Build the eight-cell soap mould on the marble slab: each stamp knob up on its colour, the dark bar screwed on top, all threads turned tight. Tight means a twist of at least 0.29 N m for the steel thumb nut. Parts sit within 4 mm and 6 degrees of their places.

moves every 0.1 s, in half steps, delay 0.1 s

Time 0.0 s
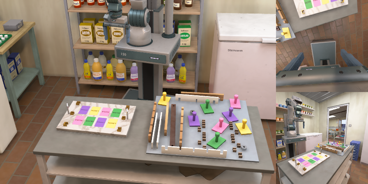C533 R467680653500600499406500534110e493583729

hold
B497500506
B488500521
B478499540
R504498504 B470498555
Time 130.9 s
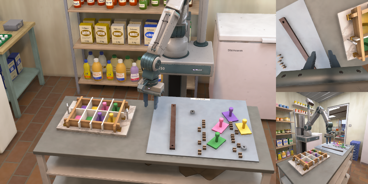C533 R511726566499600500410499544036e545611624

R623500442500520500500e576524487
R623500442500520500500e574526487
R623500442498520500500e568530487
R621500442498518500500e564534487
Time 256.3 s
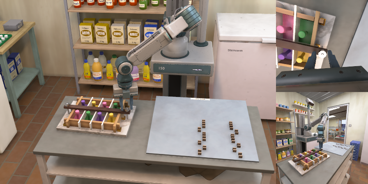C533 R479735578500600499598500521034e551635607

R500500500500386500500
R500500500500386500500
R500500498500386500500
R500498500500386500500e472474517
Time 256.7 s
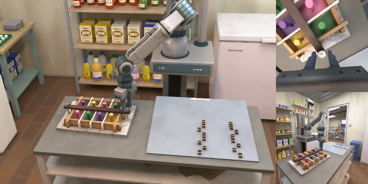C533 R479735578500600499553500585034e546629610

R500500500500384500500
R500500500500386500500
R500500500500386500500
R500498498500386498500e468478521
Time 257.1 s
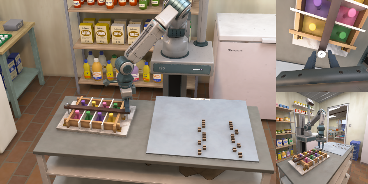C533 R479735578500600500474500597034e540623613

R500498500500386498500
R500500500500386500500
R500500500498386500500e468482521
R500500500500386500500
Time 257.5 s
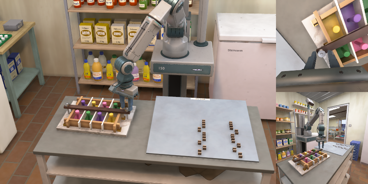C533 R479735578500600500412500547034e533619618

R500500500500386500500
R502500500500386500500
R500500500500386500500
R500498500500386500500
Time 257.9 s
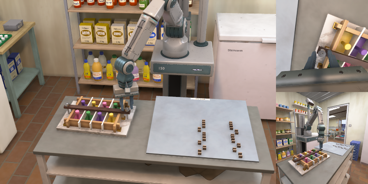C533 R479735578500600500405499468034e526616622

R500498500500386500500e466490521
R500500502500386500500
R500502502500386498500
R500504500500386498500e464498521
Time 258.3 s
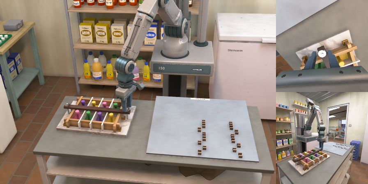C533 R479735578499600500459499409034e518614627

R500504500498386500500
R502506500498392500500
R498506502500410500500
R498506500500434500466
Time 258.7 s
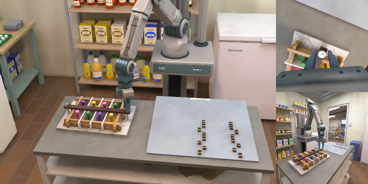C533 R479736578500600499536499407034e511614631

R500504500500466500500
R500502502
hold
R500502502500512500500
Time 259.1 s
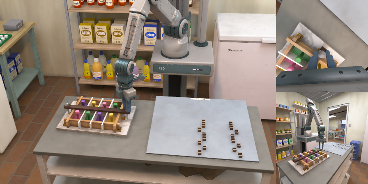C533 R479736578500600499556499417023e507614633

R500502502500536500500
R500502502500564500500e526500484
R500502502500590500500
R500502502500606500500
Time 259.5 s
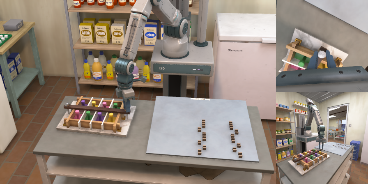C533 R479736578500600499528499404023e510614631

R500502502500612500500
R500502500500612500500
R500502500500612500500
R500502500500614500500e539510473
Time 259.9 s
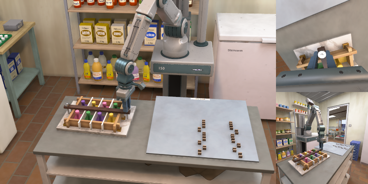C533 R479736578500600499452499412023e517614627

R500502500500614500500
R500502500500614500500
R500502500500612500500
R500502500500612500500
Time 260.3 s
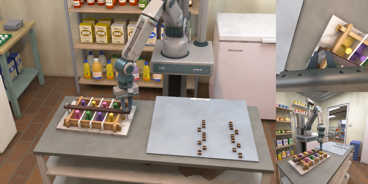C533 R479736578499600499404499473023e524616622

R500502500500614500500e538520475
R500502500500614500500
R498504500500612498500
R498504500500612498500
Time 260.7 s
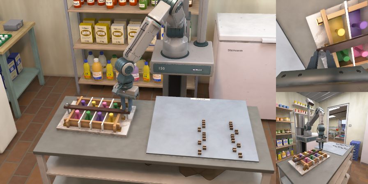C533 R479737578500600499413500549023e532619618

R498504500500614500500e536526475
R498504500500614500500
R498504500500614500500
R498504500500612500500
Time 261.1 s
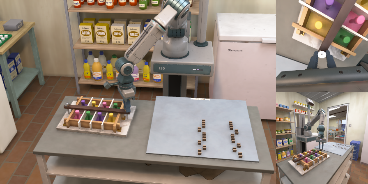C533 R480737578500600499474501597023e539623614

R498504502500614500500e532530479
R498504502500608500500
R498504502500590500500
R498504502500576500500
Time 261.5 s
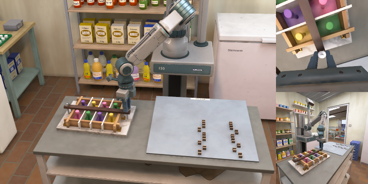C533 R480737578500600499548501588023e545629610

R498502502500570500500
R498502502500568500500e518522488
R498504502500568500500
R498504502500568500500
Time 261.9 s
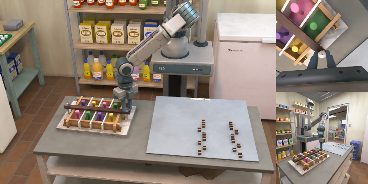C533 R480737578500600499583501555023e548632608

R498504502500568500500
R498502504500568500500
R498502504500570500500
R498502504502560500500e512522490
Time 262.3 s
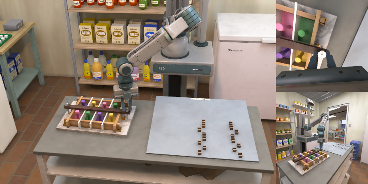C533 R479737578500600499599501511023e551635606

R498502504502534498500
hold
hold
R500500500500500500500
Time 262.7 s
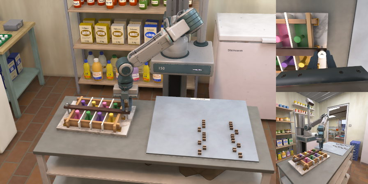C533 R479737578500600499600500490023e553638605

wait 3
R498500500500500500511
hold
R500500500
R500496502500484500500
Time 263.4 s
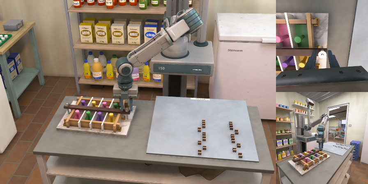C533 R479737578500600499600500490034e553638605

R500490502500458500500
R500488502500428500500
R500494500500402500500e480474512
R498498500500388500500
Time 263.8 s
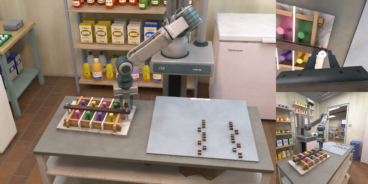C533 R479735578500600499598500518034e551634607

R500500500500384500500
R500500500500382500500e472472517
R500502500500382500500
R500504500500384500500
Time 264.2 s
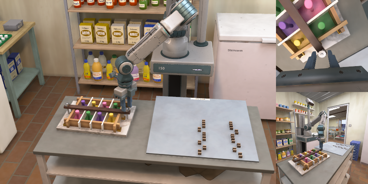C533 R479735578500600499554501584034e546629610

R500504500500384500500e468478515
R500506500500394500500
R500506498500412500467
R500504500500442498500
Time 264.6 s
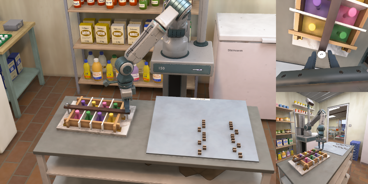C533 R479736578500600499476500597034e540624613

R500502500500474500500
hold
hold
R500502500500518500500
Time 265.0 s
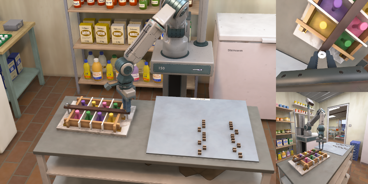C533 R479736578500600499452500588023e537622615

R500502502500544500500
R500502502500564500500
R500502502500570500500e524520486
R500502502500570500500
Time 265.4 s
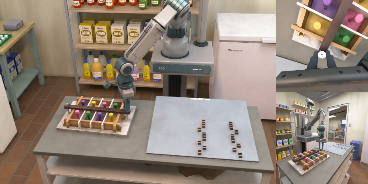C533 R479736578500600499475501597023e539624614

R500502502500570500500
R500502500500558500500
R500502500500542500500
R500502500500530500500
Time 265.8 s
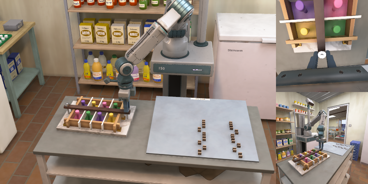C533 R479736578500600499520501598023e543627611

R500502500500526500500
R500502500500524500500
R498502500500524500500
R498502502500524500500
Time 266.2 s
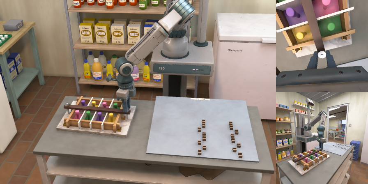C533 R479736578500600499538501593023e544628611

R498502502500524500500
R500502500500524500500
R500502500500524500500
R500502500500524500500
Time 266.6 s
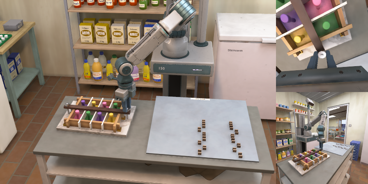C533 R479736578500600499552501585023e545629610

R500502500500524500500e512512492
R500500500500496500500
hold
hold
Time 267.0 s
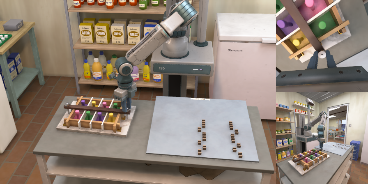C533 R479736578500600499559501581023e546630609

hold
hold
R500500500500510500500
R500500500500524500500
R500500500500530500500
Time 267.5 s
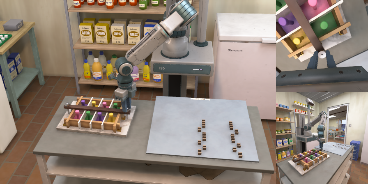C533 R479736578500600499558501582023e546630609

R500500500500530500500
R500500500500524500500
hold
hold
